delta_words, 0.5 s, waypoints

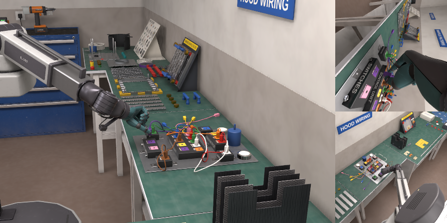R -75 595 1511, 75 66 -1, 1 0 100, 0, tips 16 36 122, 16 60 122, 7 32 72, -8 29 65, -18 31 58. Base. Camera 678, 0 33 95, 100 0 0

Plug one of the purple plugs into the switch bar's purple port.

R right 6 down 20 away 4 tipaway 1 tipleft 2t502508497i501494499m500500500r500500498l501500501 B500500500
